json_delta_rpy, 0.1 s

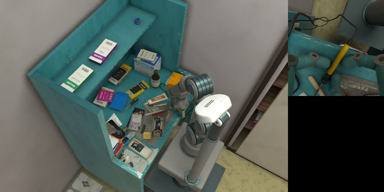R 241 -238 -2, 1 0 -100, 16 99 0, 30, tips 0 -25 161, 22 12 161, -21 13 160. Camera -73 701 1677, 29 -46 -84, -85 -53 -1

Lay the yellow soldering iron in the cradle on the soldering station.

{"arm": {"grip": 0.13, "thumb": {"thumb_x": 0.0, "thumb_y": 1.6, "thumb_z": -0.1}, "index": {"index_x": -1.7, "index_y": -0.7, "index_z": -0.2}, "middle": {"middle_x": 1.5, "middle_y": -1.1, "middle_z": -0.2}}}
